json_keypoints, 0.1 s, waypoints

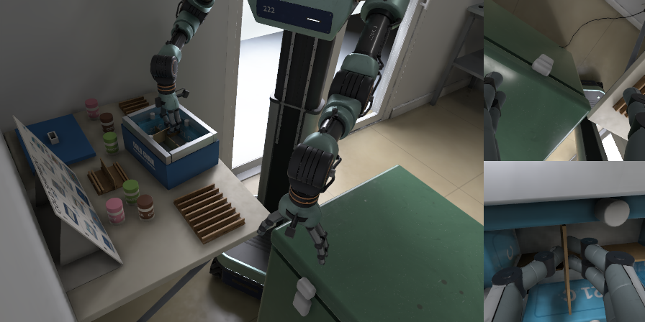R 280 -339 943, 7 9 -99, 38 92 10, 0, tips 0 -7 145, 12 7 147, -12 8 146. L 656 237 1086, 0 0 -100, 0 -100 0, 126, tips 0 75 145, 12 -74 147, -12 -74 147. Base. Camera 1221 328 1806, -70 -28 -66, -43 90 7
{"right": {"points": [272.4, -349.5, 1062.3, 276.6, -348.4, 942.0, 284.2, -330.1, 944.1], "thumb": [0.0, -7.1, 144.7], "index": [11.5, 7.3, 146.9], "middle": [-11.5, 7.9, 146.3]}, "left": {"points": [656.0, 237.3, 1206.4, 655.7, 164.4, 1086.3, 655.7, 310.5, 1086.5], "thumb": [0.0, 75.1, 145.4], "index": [11.5, -74.1, 146.5], "middle": [-11.5, -74.1, 146.5]}, "base": [0.0, 0.0, 0.000]}

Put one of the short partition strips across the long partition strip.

{"right": {"points": [271.9, -349.7, 1052.9, 276.2, -348.8, 932.6, 284.0, -330.5, 934.7], "thumb": [0.0, 7.1, 137.8], "index": [11.5, -5.8, 140.9], "middle": [-11.5, -2.9, 142.3]}, "left": {"points": [656.0, 237.3, 1206.5, 655.8, 164.4, 1086.5, 655.9, 310.5, 1086.6]}, "base": [0.1, 0.1, 0.000]}
